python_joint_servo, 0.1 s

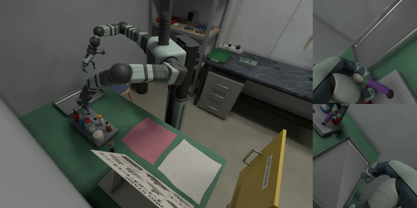R joints 104 73 83 109 58 -1 -81, 500 -302 187, 0 0 -100, 87 49 0, 54, tips 13 6 104, 20 73 105, 6 73 105, -9 33 56. L joints 109 11 46 85 20 -1 -54, 571 -5 97, 0 0 -100, -71 71 0, 8, tips 13 -30 104, 20 -53 105, 5 -49 104, -8 -36 47. Torso joints 744. Base. Camera 435 806 801, -30 -67 -68, -93 37 4
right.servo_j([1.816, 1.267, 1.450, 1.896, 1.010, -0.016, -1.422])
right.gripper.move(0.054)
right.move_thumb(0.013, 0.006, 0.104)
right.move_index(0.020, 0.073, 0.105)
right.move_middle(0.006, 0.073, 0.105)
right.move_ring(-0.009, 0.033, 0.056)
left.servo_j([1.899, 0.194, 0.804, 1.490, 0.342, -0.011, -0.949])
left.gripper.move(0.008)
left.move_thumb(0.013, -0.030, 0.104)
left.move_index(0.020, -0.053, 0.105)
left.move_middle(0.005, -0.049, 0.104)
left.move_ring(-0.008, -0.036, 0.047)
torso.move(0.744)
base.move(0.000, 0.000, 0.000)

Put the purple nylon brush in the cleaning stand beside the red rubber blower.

right.gripper.move(0.055)
right.move_thumb(0.013, 0.005, 0.104)
right.move_middle(0.006, 0.074, 0.105)
left.servo_j([1.888, 0.197, 0.797, 1.492, 0.332, -0.002, -0.955])
left.gripper.move(0.000)
left.move_thumb(0.014, -0.044, 0.099)
left.move_index(0.018, -0.043, 0.102)
left.move_middle(0.005, -0.045, 0.102)
left.move_ring(-0.008, -0.035, 0.047)
